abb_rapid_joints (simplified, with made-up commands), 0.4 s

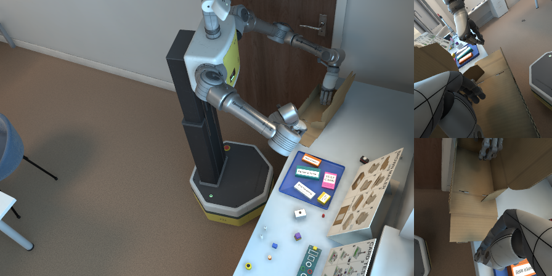R joints 70 37 -117 121 29 -56 89, 415 -58 851, -30 -21 -93, 76 54 -36, 0, tips 18 47 134, 18 58 136, 7 49 68, -11 47 60. L joints 23 41 -29 95 80 -78 -66, 543 248 849, -1 -1 -100, 9 100 -1, 78, tips 11 -4 134, 24 -98 136, 7 -99 135, -11 -98 131. Torso joints 862. Base. Camera 620 -1324 2587, -29 54 -79, 94 29 -15
T_ROB_R: MoveAbsJ [69.7,37.2,-116.7,120.7,28.8,-55.5,88.8], v10, fine, tool0;
T_ROB_R: g_MoveTo 0.0;
T_ROB_R: Set_thumb [18.0,47.1,134.3];
T_ROB_R: Set_index [17.6,58.0,135.8];
T_ROB_R: Set_middle [6.8,49.0,67.7];
T_ROB_R: Set_ring [-10.9,47.1,59.9];
T_ROB_L: MoveAbsJ [22.7,40.6,-29.1,94.7,80.1,-78.0,-65.7], v10, fine, tool0;
T_ROB_L: g_MoveTo 78.4;
T_ROB_L: Set_thumb [10.9,-3.8,134.3];
T_ROB_L: Set_index [24.5,-98.3,135.7];
T_ROB_L: Set_middle [6.6,-98.6,135.5];
T_ROB_L: Set_ring [-11.5,-98.4,131.0];
Set_torso [862.1];
Set_base [0.0,0.0,0.0];

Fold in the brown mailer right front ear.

T_ROB_R: MoveAbsJ [69.9,37.5,-117.2,120.4,30.0,-54.6,87.5], v20, fine, tool0;
T_ROB_R: Set_thumb [18.7,59.8,129.4];
T_ROB_R: Set_index [19.6,44.7,130.9];
T_ROB_R: Set_middle [6.8,48.6,68.1];
T_ROB_R: Set_ring [-10.8,46.5,60.2];
T_ROB_L: MoveAbsJ [22.3,37.3,-31.3,86.6,78.4,-74.3,-72.2], v150, fine, tool0;
T_ROB_L: g_MoveTo 74.1;
T_ROB_L: Set_thumb [11.0,-7.5,134.2];
T_ROB_L: Set_index [24.5,-96.3,135.9];
T_ROB_L: Set_middle [6.5,-97.1,135.5];
T_ROB_L: Set_ring [-11.5,-96.9,131.0];
